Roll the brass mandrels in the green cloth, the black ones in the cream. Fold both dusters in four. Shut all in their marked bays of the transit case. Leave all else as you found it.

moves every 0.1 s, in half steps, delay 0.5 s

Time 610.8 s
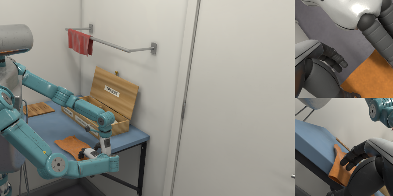C520 R441716584462582543446442561057t515511624i521583625m504583625e424672509 L457717601462582543446443562057t515490624i521417625m504417625e404651633

hold
R500502500 L500502500
R500504500 L500504500
R500504500
Le503494503
hold
L503500499t501499500
L504502495e506490496
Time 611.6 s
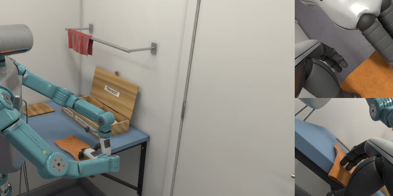C520 R441717584462582543446443561057t515511624i521583625m504583625e424672509 L457717601462582543446443562057t515490624i521417625m504417625e404651633

L505502493e508488494
L506500496e506490494
L506500496t500497500e505492491
L504500495
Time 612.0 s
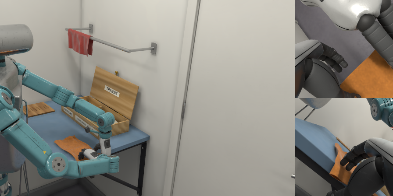C520 R441717584462582543446443561057t515511624i521583625m504583625e424672509 L457718601462582543446443562058t515490624i521417625m504417625e405650633

L505500493
L504500495
L503500497
hold
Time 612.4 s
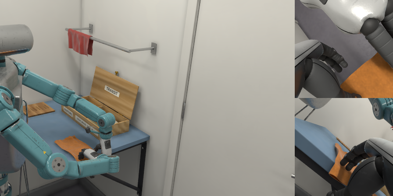C520 R441717584462582543446443561057t515511624i521583625m504583625e424672509 L458718600462582543446443562059t515491624i521417625m504417625e406648632

Lt500497500
hold
hold
hold
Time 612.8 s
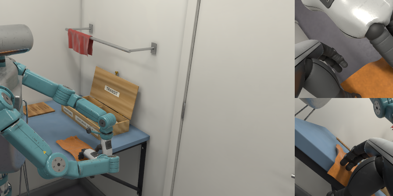C520 R441717584462582543446443561057t515511624i521583625m504583625e424672509 L458718598462582543446442562058t515490624i521417625m504417625e407647630

R500498500t500495500i500505500m500505500 L500500500t500504501i500495500m500495500
R500492500t500493500i500507500m500507500 L500496500t500506501i500493500m500494500
R500490500 L500492500t500507500m500494500
R500492500502500501500 L500490500
L500492500502500501500
R500498500503500503500 L500498500504500501500
R500500500505500504500 L500502500503500503500
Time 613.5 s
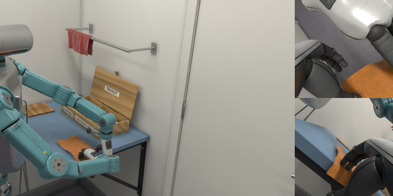C520 R441717584462582543446443561061t515509624i521585625m504585625e424672509 L459717598462582543446443562061t515491625i521415625m504415625e407647630

R498502499507500505500 L497502501505500504500
R498504499506500506500 L495502502505500504500
R496504501506500506500 L494504504505500504500
R496504501505500504500 L494506504505500504500
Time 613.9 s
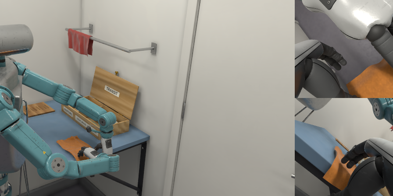C520 R441715584461581543446442561070t515504624i521589625m504589625e424672508 L459716598462581544446442561071t515496625i521410625m504410625e407646630

R496504501505500504500 L492506504504500506500
R496504501506500506500 L490504505504500506500
R495504502506500506500 L491504507505500504500
R494504504507500505500 L493502508505500504500
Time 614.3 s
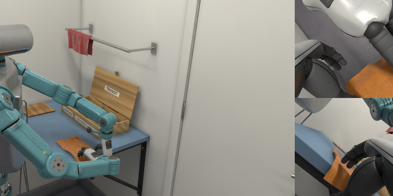C520 R441716584458577547449437558071t515504624i521590625m504589625e424672510 L458716599460579546448439559071t515497624i521410625m504410625e407646628

R492502504507500505500 L491500507t500499500
R494502504504500506500 L491500507502500501500
R494502506504500506500 L492502510502500501500
R494500506 L493500508501500503500
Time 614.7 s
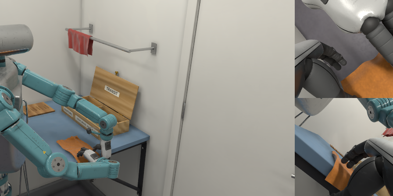C520 R440716585455573551452432555071t515504624i521590625m504589625e423673511 L456717600457576549450435557071t515497624i521410625m504410625e407646626

R494500506504500501500 L493500508
R493500508504500501500 L494500506502500501500
R493502508501500503500 L494500506
R493502508501500503500 L494500506
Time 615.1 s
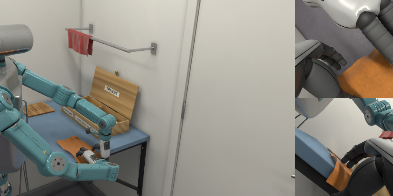C520 R438717586452569554454428552071t515504624i521590625m504589625e423673514 L454717602456574551451433556071t515496624i521410625m504410625e407646627

R493500508 L495500509
R493500508501500503500 L495500507501500503500
R493500508503500503500 L494500506
R493500508 L494500506
